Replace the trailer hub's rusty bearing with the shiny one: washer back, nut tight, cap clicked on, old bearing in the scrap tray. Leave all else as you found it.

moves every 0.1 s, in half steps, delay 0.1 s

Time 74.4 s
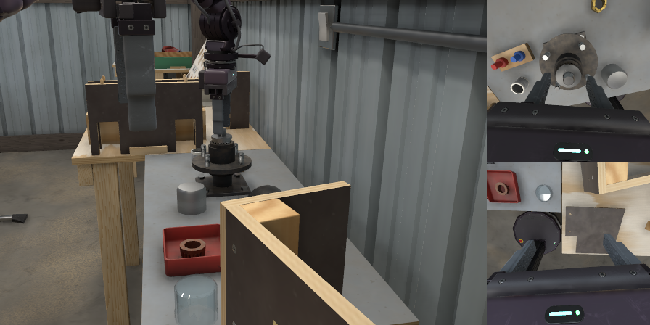C518 R474525356500600500531500405110e409448317 L489564496500600500486500401054e424476526

L555516464500490500500e554512442
L564536459500490500500e559522432
L564548457500488500500e559534426
L560552460500488498500
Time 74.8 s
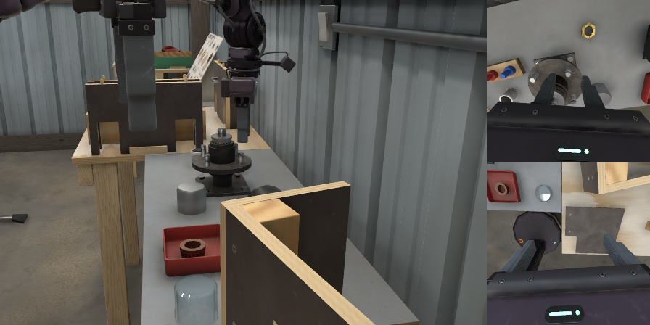C518 R475526356500600500530500405110e409448317 L503571487499600500495500400041e436481512

L553550464500488498500
L545546470500488498500
L533542479500490498500
L523536485500490500500
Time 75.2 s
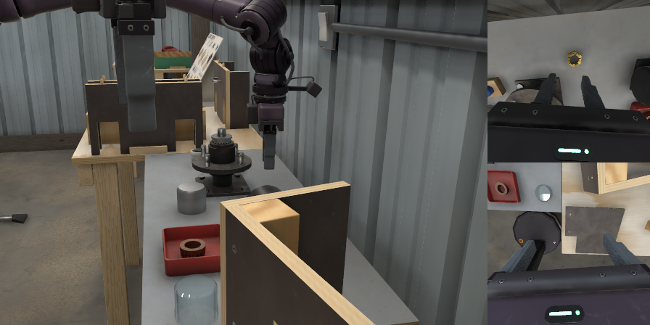C518 R475526356500600500531500405110e409448317 L514581480500600500503500400041e444490498

L514528491
L506522496500498498500
hold
L496502502
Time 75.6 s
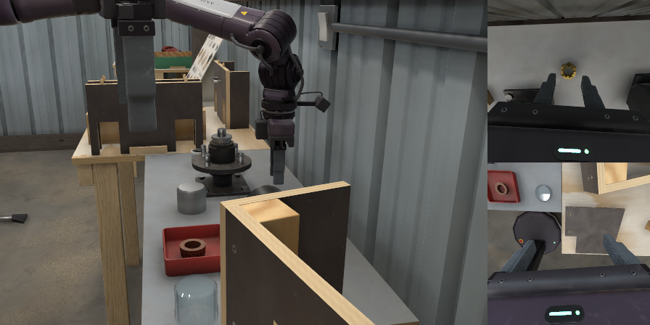C518 R475526356500600500531500405110e409448317 L517586479500600500506500400041e446495494

hold
hold
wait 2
L494498502
hold
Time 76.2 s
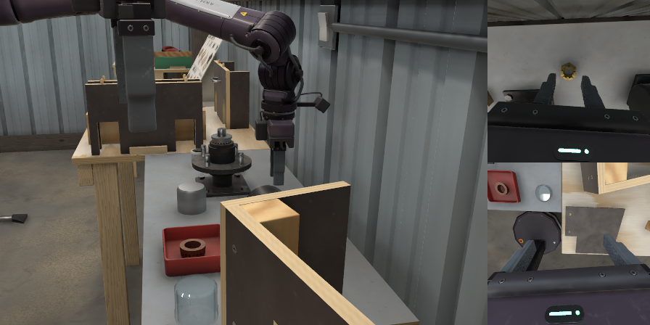C518 R475526356500600500531500405110e409448317 L517586479500600500506500400041e446495494

hold
hold
L496510502
L496522502
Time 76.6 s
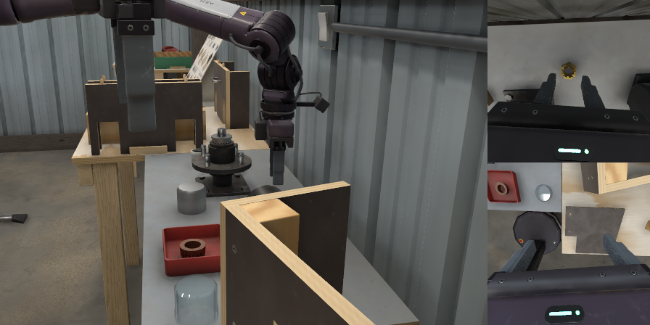C518 R475526356500600500531500405110e409448317 L516586479500600500506500400041e446495494

L496532502500502500500
L496536502
L496532500
L496524500
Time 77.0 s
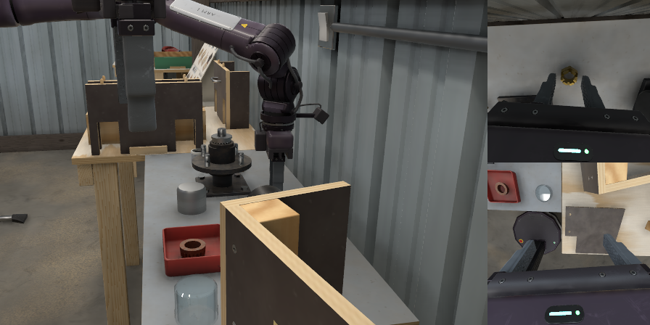C518 R475526356500600500531500405110e409448317 L516594479500600500506500400041e446500493

L494514500
L496506502
hold
hold
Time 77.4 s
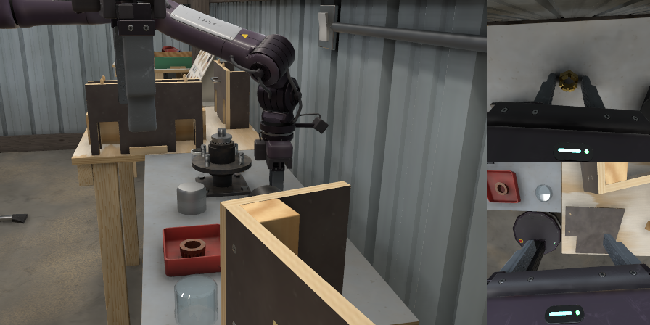C518 R475526356500600500531500405110e409448317 L516597479500600500506500400041e446502492

L496498500498502500475
L496500502
L496500502500500500500
hold
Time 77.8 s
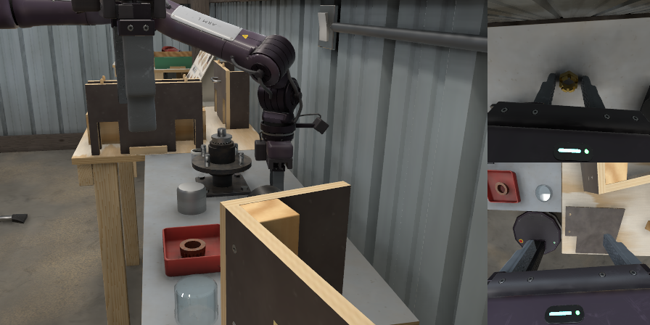C518 R475526356500600500531500405110e409448317 L517597479500600500505500400032e446502492

hold
L494498502
hold
hold
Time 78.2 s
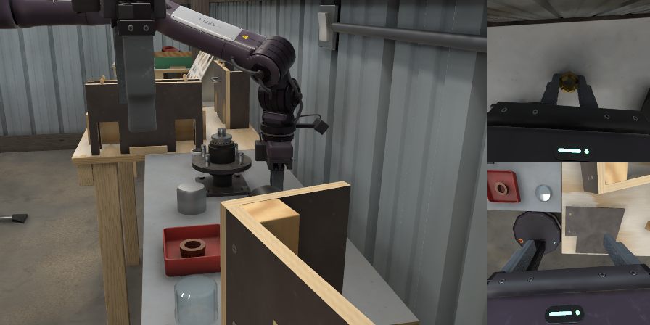C518 R475526356500600500531500405110e409448317 L516597479500600500505500400028e446502492

hold
L496484502500494500500
L494466502500490500500
L488448504500488500500
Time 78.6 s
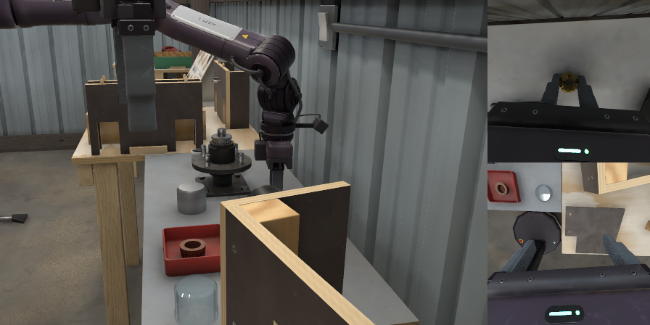C518 R475526356500600500531500405110e409448317 L516595479500600500508500400028e446500493

L482436511500488500500e491454528
L471424519500490500500
L461420526500490500500
L453422530500488500500
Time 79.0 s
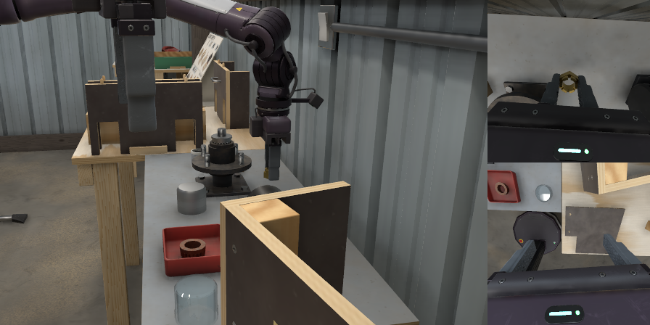C518 R475526356500600500531500405110e409448317 L512580482500600500516500401028e442488504

L447428534500488500500e462446554
L441434536498488502500e456446552
L436440539498488502500e454458552
L439450536500488502500e454462544
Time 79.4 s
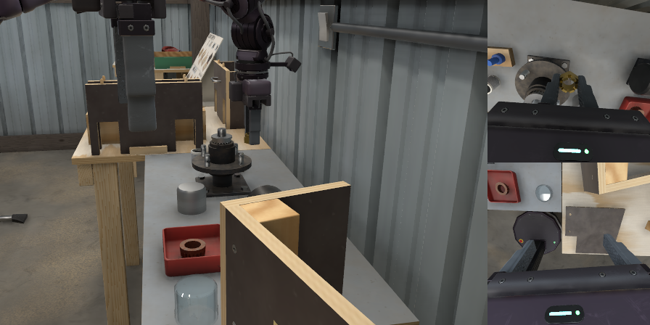C518 R475525356500600500531500405110e409448317 L501565489500600500525500403028e431477518

L445464534500490500500e457468536
L453482528500490500500e465484531
L463498522500490502500
L477510515500492502500
